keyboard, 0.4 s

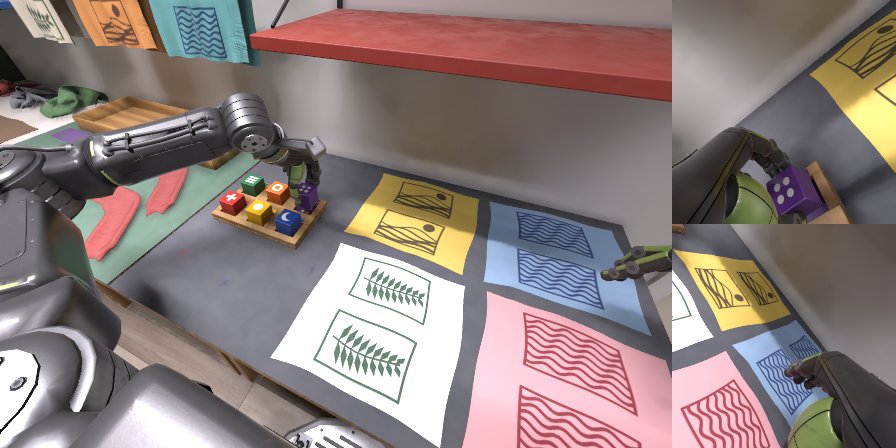R 371 297 144, 0 100 -1, 0 1 100, 96, tips 15 -12 123, 21 106 124, 4 106 125, -13 107 122, -28 104 102. L -68 366 466, 1 100 0, -42 1 -91, 35, tips 16 -19 124, 24 -70 125, 6 -69 125, -10 -42 56, -22 -42 51. Base. Head 25 45. Camera 426, 0 71 71, 100 0 0

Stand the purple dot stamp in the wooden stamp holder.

L> a2 f6 e1 x14
